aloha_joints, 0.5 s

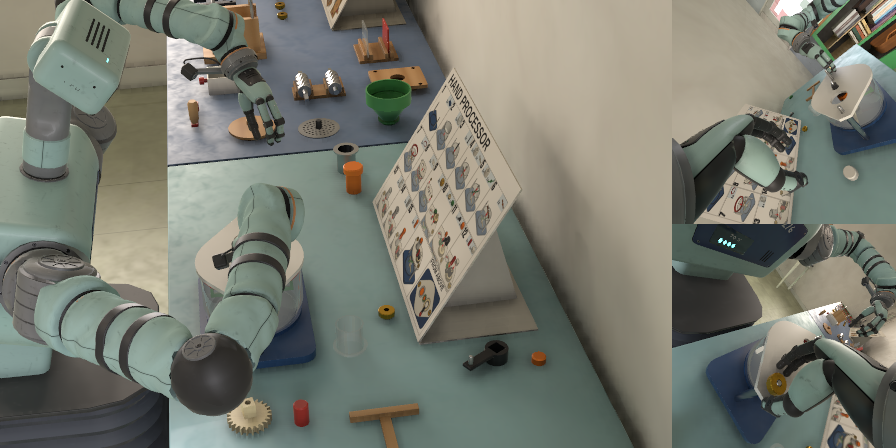R joints 89 75 -56 131 140 -74 -11, 363 -104 140, 2 -2 -100, -25 97 -2, 39, tips 13 13 104, 20 65 106, 5 65 106. L joints 71 117 -46 130 155 -46 -25, 414 236 207, 13 -22 -97, -49 84 -25, 40, tips 13 -13 105, 20 -66 106, 5 -66 106. Torso joints 154. Base. Camera 349 -1395 1082, 9 83 -55, 99 -13 -4
[1.238, 2.046, -0.799, 2.276, 2.713, -0.799, -0.438, 0.50, 0.013, -0.013, 0.105, 0.020, -0.066, 0.106, 0.005, -0.066, 0.106, 1.559, 1.313, -0.983, 2.281, 2.447, -1.297, -0.184, 0.49, 0.013, 0.013, 0.104, 0.020, 0.065, 0.106, 0.005, 0.065, 0.106, 0.154, 0.000, 0.000, 0.000]

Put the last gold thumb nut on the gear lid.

[1.237, 2.046, -0.799, 2.275, 2.712, -0.799, -0.438, 0.50, 0.013, -0.012, 0.105, 0.020, -0.066, 0.106, 0.005, -0.066, 0.106, 1.656, 1.326, -0.947, 2.237, 2.582, -1.377, -0.144, 0.49, 0.013, 0.013, 0.104, 0.020, 0.065, 0.106, 0.005, 0.065, 0.106, 0.154, 0.000, 0.000, 0.000]
